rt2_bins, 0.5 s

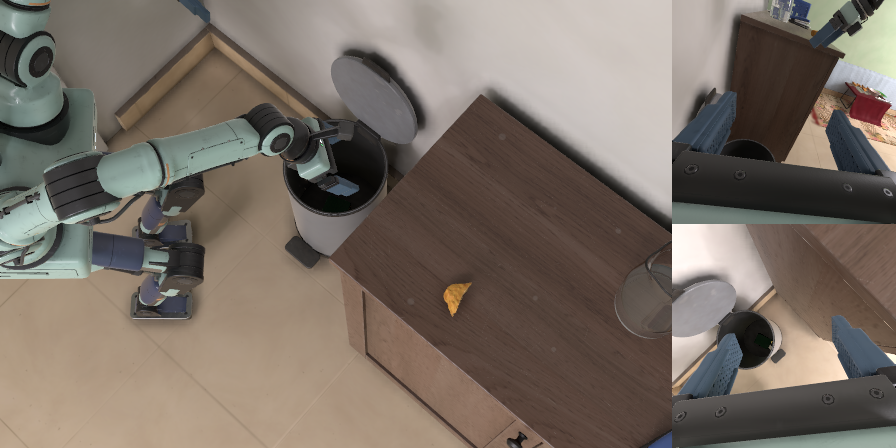R 498 -74 815, 49 9 -87, 20 -98 1, 94. L 288 307 780, 67 -73 -7, -72 -68 14, 94. Camera 513 -704 2263, -2 34 -94, 100 -6 -4

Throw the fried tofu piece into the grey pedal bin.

0 175 50 163 133 101 103 0 128 128 128 128 128 128 0
